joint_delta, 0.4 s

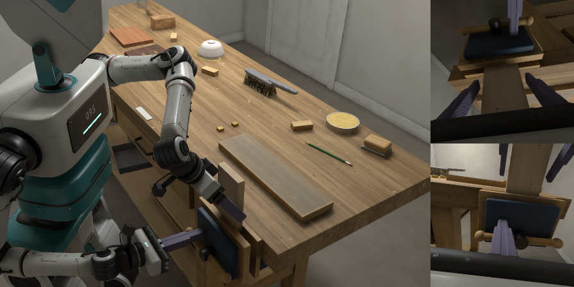R joints -23 2 -6 120 -108 39 -71, 432 -39 898, 73 68 -10, 68 -73 -2, 0. L joints 110 -13 -108 72 -93 96 -53, 507 -30 1020, 40 40 -82, -71 71 0, 109. Torso joints 380. Camera 667 -871 1786, -18 81 -56, 97 23 0

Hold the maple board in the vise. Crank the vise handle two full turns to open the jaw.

R500500500500499500500500 L500500500500500500500471
